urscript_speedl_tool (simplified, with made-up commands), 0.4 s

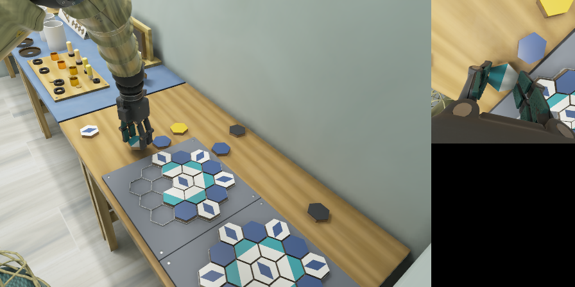R -210 634 773, 0 100 0, 87 0 -49, 55. Base. Camera 1488, 4 64 77, 100 -6 0

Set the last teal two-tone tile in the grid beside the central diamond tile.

speedl(in_tool([-0.100, 0.170, -0.036, 0.00, 0.00, -0.65]), a=5)
rq_move(134)
set_base([0.000, 0.000, 0.000])
